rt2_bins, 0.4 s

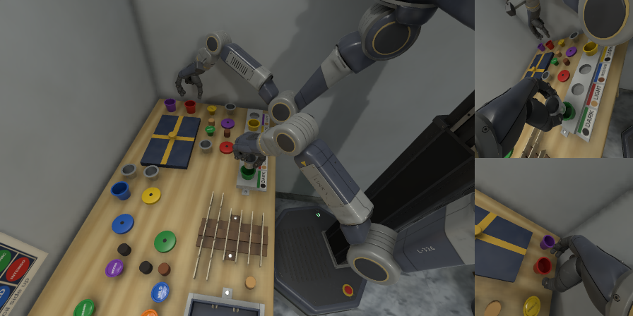R 551 -494 91, 1 0 -100, 91 -41 1, 56, tips 15 11 125, 24 82 125, 7 82 126, -10 41 66, -22 39 60. L 374 -129 97, 1 -1 -100, -58 81 -2, 29, tips 15 -25 124, 24 -69 125, 6 -69 125, -10 -43 57, -22 -41 52. Base. Camera 484 261 595, -11 -63 -77, -99 13 4

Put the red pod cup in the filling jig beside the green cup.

0 135 124 125 128 128 126 107 128 128 128 128 128 128 128 128 128 128 128 128 128 128 128 128 128 128 128 127 127 217 128 128 128 128 128 128 128 128 128 128 128 128 128 128 128 128 128 128
